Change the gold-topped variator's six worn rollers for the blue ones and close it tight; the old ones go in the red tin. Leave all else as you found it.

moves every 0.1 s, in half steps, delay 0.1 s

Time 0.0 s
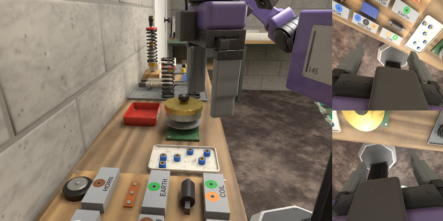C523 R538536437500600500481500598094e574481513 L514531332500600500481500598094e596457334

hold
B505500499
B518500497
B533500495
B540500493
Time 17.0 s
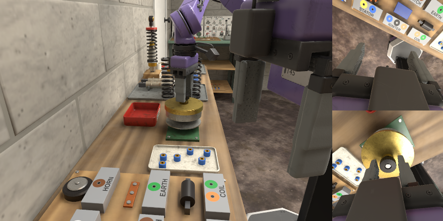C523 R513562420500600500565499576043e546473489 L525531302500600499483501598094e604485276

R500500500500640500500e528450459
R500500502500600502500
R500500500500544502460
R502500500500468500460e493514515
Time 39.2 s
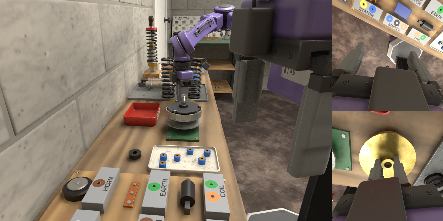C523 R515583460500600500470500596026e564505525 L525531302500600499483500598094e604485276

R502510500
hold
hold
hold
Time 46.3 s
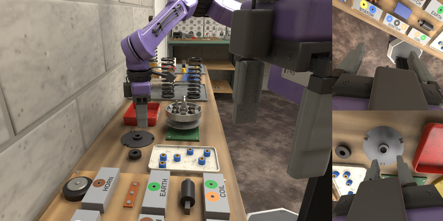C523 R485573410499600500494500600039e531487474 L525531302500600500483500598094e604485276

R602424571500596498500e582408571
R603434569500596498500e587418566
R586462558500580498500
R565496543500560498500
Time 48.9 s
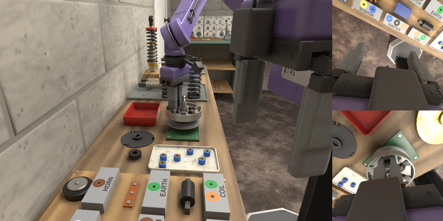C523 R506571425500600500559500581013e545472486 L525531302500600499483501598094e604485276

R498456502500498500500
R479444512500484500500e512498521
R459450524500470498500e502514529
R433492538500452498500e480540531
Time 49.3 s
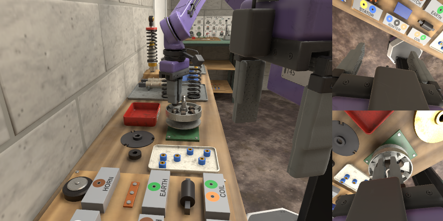C523 R505564426499600500555501583013e547471489 L525531302500600499483500598094e604485276

R417538547502442500500e462560525
R413574550502440500500e453574519
R419586547502444502500
R442588534500460502500
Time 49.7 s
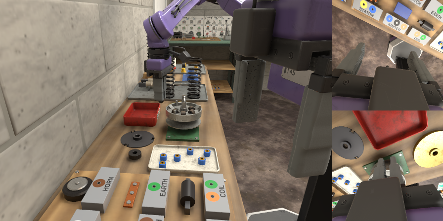C523 R491570434501600500525500597013e540483492 L525531302500600499483501598094e604485276

R468580518500476502500
R488560508
R498540502
R500520500
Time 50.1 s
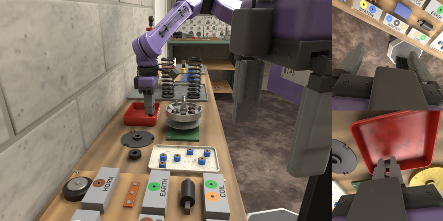C523 R485582437500600500511500599013e536489491 L525531302500600499483501598094e604485276

hold
hold
hold
R500500500500500500510
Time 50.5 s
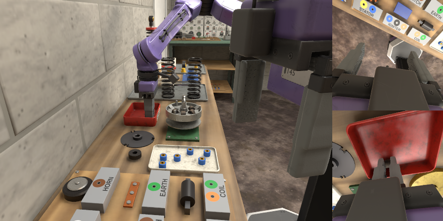C523 R486584437500600500511500599013e536489491 L525531302500600499483501598094e604485276

R500500500500500500509
hold
R500496500
R500472500e507494507
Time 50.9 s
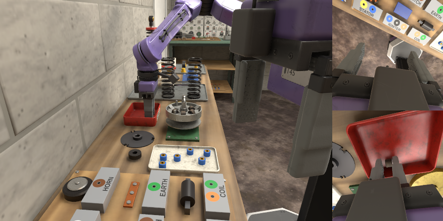C523 R485584437500600500511500599022e536489491 L525531302500600499483501598094e604485276

R501444496e515482509
R508412479499500494500e516468499
R517398454498500487500e509462477
R529420416499498475500e487472442
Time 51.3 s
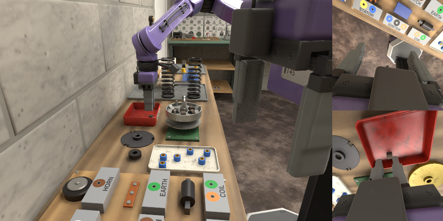C523 R487572434503600500511500599022e538485491 L525531302500600499483501598094e604485276

R542456380496498467505e467492410
R550490359496498458500e453514389
R552504349496500456500e452530381
R554508350494500456500e457540377
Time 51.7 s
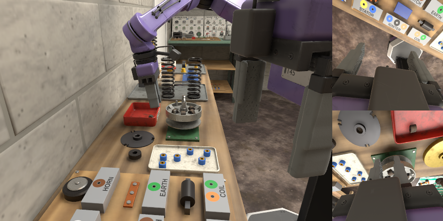C523 R495567409528596498510499599027e531485474 L525531302500600499483501598094e604485276

R554508350494500456500e464552375
R554508350494500456500e472566372
R551512353494500458500
R543536384494500468500
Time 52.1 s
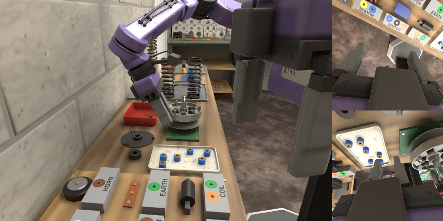C523 R504568383551586496510499600027e526495452 L525531302500600499483501598094e604485276

R530556422496500479500
R516560462498500489500
R505548487499500496500
hold
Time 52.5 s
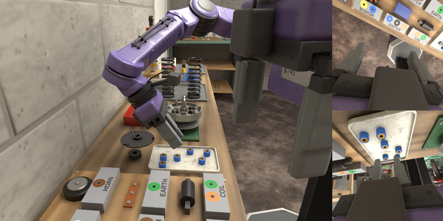C523 R507577376557582495509499600027e526505441 L525531302500600499483501598094e604485276

R498512500
hold
hold
hold
R500514502
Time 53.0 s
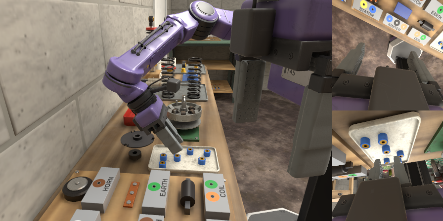C523 R507578376557582495510500600027e525506441 L525531302500600499483501598094e604485276

R500526500
R500534500
R500532500
R500524500
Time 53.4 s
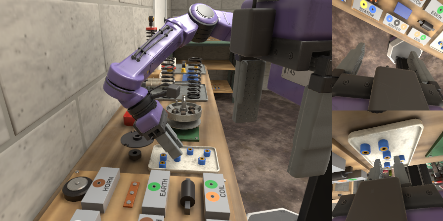C523 R507584376557582495510500600027e525509440 L525531302500600499483501598094e604485276

R500516500
hold
hold
hold
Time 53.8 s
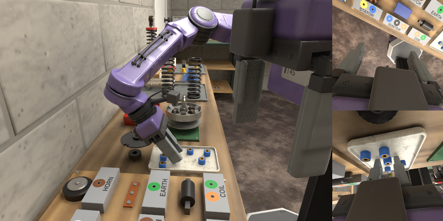C523 R507585376557582495510500600027e525510440 L525531302500600499483501598094e604485276

R500500500500500500483
hold
hold
hold
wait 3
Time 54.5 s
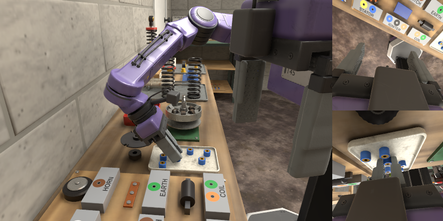C523 R507585376557582495510500600017e525510440 L525531302500600499483501598094e604485276

hold
R500496500498498500500
R500478500494492501500
R502460500483482503500e497480524
R502460498462460509500e494480542
R502472498442438515500e489494557
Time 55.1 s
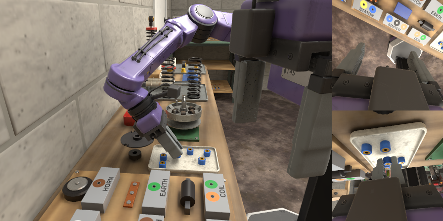C523 R507580376555583492494514599017e525508443 L525531302500600500483500598094e604485276

R502488498429420521500
R503496496424414524500
R501500496423412528500
R501500494424412532500
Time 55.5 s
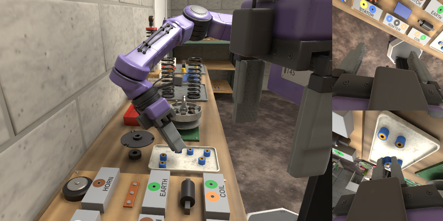C523 R507579375550584481445548568017e523509453 L525531302500600500483500598094e604485276

R501500496426412534500e493536558
R503500496429412539500
R503500496431410541500
R503500496432410544500e500546553
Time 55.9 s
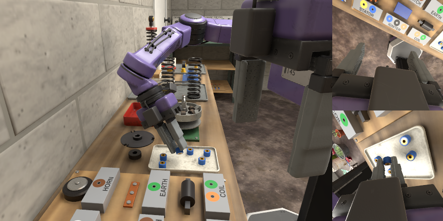C523 R508579374544584469413548507017e522515463 L525531302500600499483500598094e604485276

R503500496434412546500
R503502496435414548500
R501512496442420548500
R501526496451432543500e509554528
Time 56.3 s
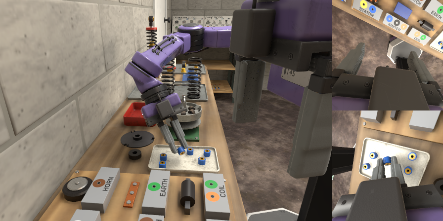C523 R508580374538583459415514449017e523523471 L525531302500600499483500598094e604485276

R500534498468454530500e509550518
R500532500e506534509
R502522500
hold
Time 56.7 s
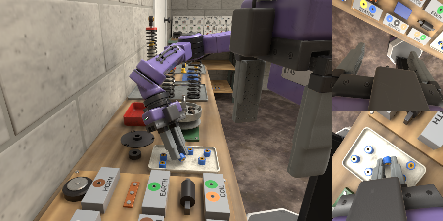C523 R508585373537582456423500437017e524530473 L525531302500600499483501598094e604485276

hold
R500500500500500500510
hold
hold
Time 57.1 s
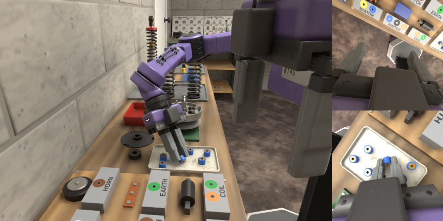C523 R508585373537582456423500437027e524530473 L525531302500600499483501598094e604485276

hold
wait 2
R500496500
R500476500508510500500
R500458500517524495500
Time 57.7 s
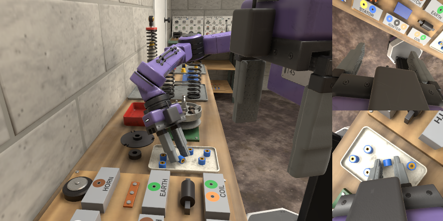C523 R508585373537582456422501437027e524529473 L525531302500600499483501598094e604485276

R500458500536552491500
R500474500553578488500e492418470
R500490498563596490500e495410454
R498498498563606492500e499408441
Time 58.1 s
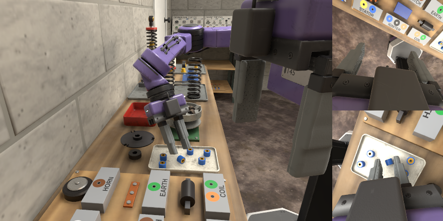C523 R508579373528589465407516467027e522516469 L525531302500600499483501598094e604484276

R498500498560612497500
R498500500554614505500e514408429
R498500502547612511500
R500500500540602514500
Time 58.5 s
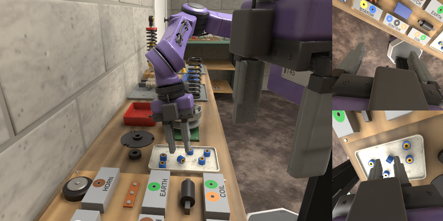C523 R508579373512598485409516537027e524500457 L525531302500600499483501598094e604485276

R498500500528580514500
R498500500518556510500e519466457
R500500502509530506500
R500500502504514503500
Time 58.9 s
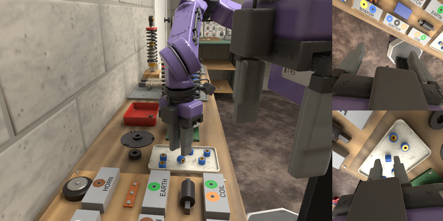C523 R508579373501600499434501575027e528493448 L525531302500600499483500598094e604485276

hold
hold
hold
R500510500
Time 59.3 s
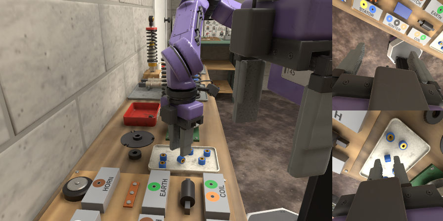C523 R508579373500600500437500577027e528492448 L525531302500600499483501598094e604485276

R500522500500502500500
R500528500
R500524500
R502518500
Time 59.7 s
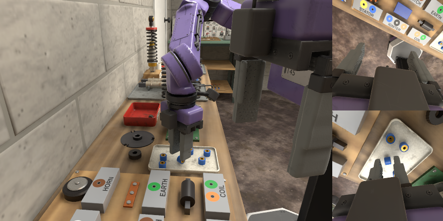C523 R508583373500600500438500578027e527494447 L525531302500600499483501598094e604485276

R502512500
hold
hold
hold
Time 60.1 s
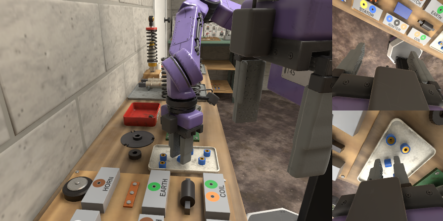C523 R508585373500600500437500578027e527495447 L525531302500600499483501598094e604485276

R500500500500500500482
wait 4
R500500500500500500496
R500496500500500500504
R499476504500502500500
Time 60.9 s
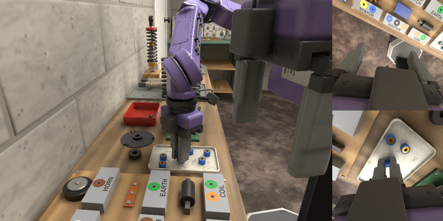C523 R508584373500600500437500578013e527495447 L525531302500600499483501598094e604485276

R499450514500510500500e506474520
R499430549505534497500e514452543
R498422585509560496500e522436563
R498422614511580494500e532424576
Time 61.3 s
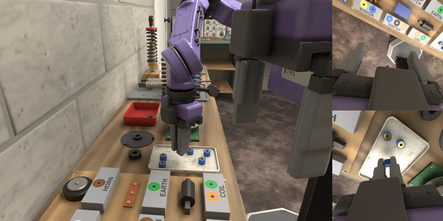C523 R508576377500600501447499585013e529487453 L525531302500600500483500598094e604485276

R498422624513590494500e543422580
R497422630515592497500e552424576
R497422630517594497500e559428571
R497420630518594500500e565432566
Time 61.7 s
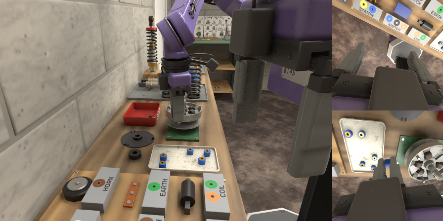C523 R507563398504600507496494600013e538474467 L525531302500600500483500598094e604485276

R497430628520592500500e564440557
R498472616518582502500e549460542
R499522598516568501500e525482527
R500564563512544500500e498506510
